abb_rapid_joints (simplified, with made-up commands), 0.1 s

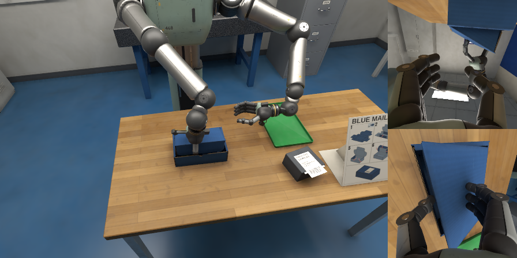R joints 90 -20 -145 38 -65 57 -29, 547 22 116, -35 -6 -94, -94 0 35, 60, tips 0 -44 145, 23 34 146, 0 34 146, -23 35 146. L joints 45 67 -85 83 -18 70 -58, 443 243 163, -1 -100 -9, 100 -1 1, 49, tips 0 34 145, 23 -33 146, 0 -33 146, -23 -32 146. Torso joints 830. Base. Camera 1183 13 869, -69 1 -72, 7 100 -4
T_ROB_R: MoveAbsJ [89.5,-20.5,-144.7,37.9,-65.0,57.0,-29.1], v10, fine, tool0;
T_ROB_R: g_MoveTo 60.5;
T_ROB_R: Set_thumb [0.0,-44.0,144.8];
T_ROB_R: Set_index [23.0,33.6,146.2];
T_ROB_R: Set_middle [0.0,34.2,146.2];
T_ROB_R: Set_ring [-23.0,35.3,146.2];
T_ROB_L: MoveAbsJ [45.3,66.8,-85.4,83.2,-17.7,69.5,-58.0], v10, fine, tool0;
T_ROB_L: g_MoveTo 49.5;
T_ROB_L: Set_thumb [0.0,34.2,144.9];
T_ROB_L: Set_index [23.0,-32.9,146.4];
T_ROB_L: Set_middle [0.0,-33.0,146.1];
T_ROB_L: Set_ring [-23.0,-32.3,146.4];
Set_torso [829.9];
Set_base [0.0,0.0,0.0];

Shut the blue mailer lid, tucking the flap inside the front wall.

T_ROB_R: MoveAbsJ [89.3,-20.7,-144.8,37.8,-65.0,57.2,-28.9], v20, fine, tool0;
T_ROB_R: g_MoveTo 45.5;
T_ROB_R: Set_thumb [0.0,-40.5,144.9];
T_ROB_R: Set_index [23.0,33.3,145.9];
T_ROB_R: Set_middle [0.0,33.1,146.2];
T_ROB_R: Set_ring [-23.0,32.5,146.5];
T_ROB_L: MoveAbsJ [45.2,66.7,-85.4,83.0,-17.7,69.6,-58.0], v10, fine, tool0;
T_ROB_L: g_MoveTo 50.5;
T_ROB_L: Set_thumb [0.0,34.1,144.8];
T_ROB_L: Set_middle [0.0,-33.3,146.1];
T_ROB_L: Set_ring [-23.0,-32.2,146.4];
Set_base [-0.1,0.0,0.0];
